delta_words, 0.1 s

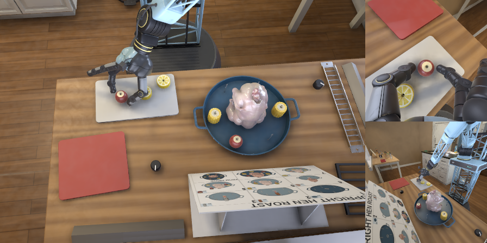R -183 907 499, -42 77 -48, -81 -8 58, 51, tips 0 -38 176, 30 124 157, 0 36 178, -30 125 156. Camera 949, 3 92 40, 100 -3 0

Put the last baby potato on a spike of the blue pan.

R right 0 close 9t500506500i500500500m500495500r500500500
